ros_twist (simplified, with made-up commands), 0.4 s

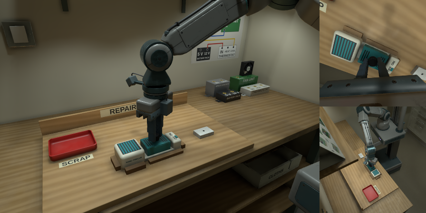R 435 435 81, 0 1 -100, 56 -83 -1, 23. Base. Camera -19 617 387, 84 -36 -41, -40 -92 0

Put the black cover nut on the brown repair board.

twist: {linear: {x: 0.001, y: 0.000, z: 0.013}, angular: {x: -0.01, y: -0.01, z: 0.85}}
gripper: {position: 0.000}
cmd_vel: {linear: {x: 0.000, y: 0.000}, angular: {z: 0.000}}
